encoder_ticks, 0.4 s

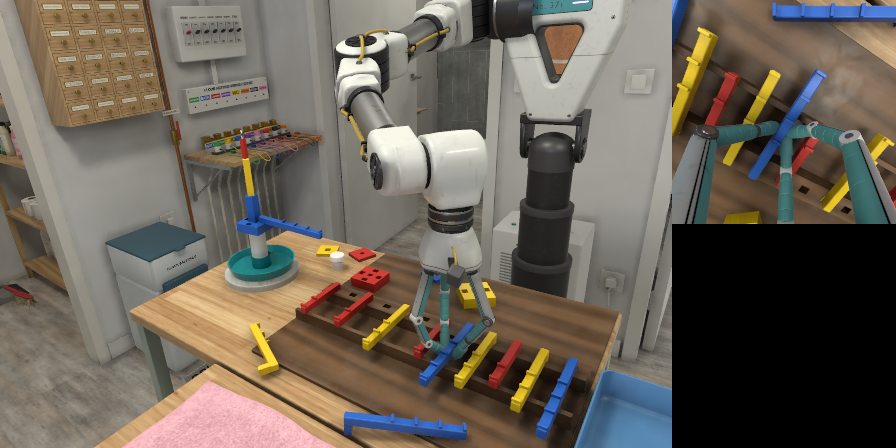R joints 78 12 -100 58 -94 74 -42, 604 22 890, 0 0 -100, 0 -100 0, 5, tips 0 -13 198, 3 6 197, -5 6 197. Torso joints 477. Base. Camera 1140 267 1339, -71 -59 -38, -61 79 -7
2941,2185,914,2709,980,2885,1566,5,0,-13,198,3,6,197,-5,6,197,477,0,0,2048

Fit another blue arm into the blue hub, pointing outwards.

2979,2202,927,2749,995,2922,1604,28,0,14,187,-20,-17,182,16,-14,185,477,0,0,2048
